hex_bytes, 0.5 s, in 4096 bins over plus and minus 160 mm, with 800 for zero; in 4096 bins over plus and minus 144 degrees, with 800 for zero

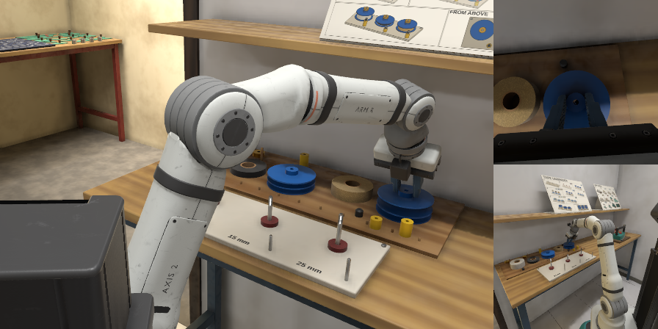R 335 383 829, 28 87 41, 83 0 -56, 29. Base. Camera 438, 1 38 92, 100 -3 0

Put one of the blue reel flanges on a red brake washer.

59A73051C7FF80C7FFD5A800800800
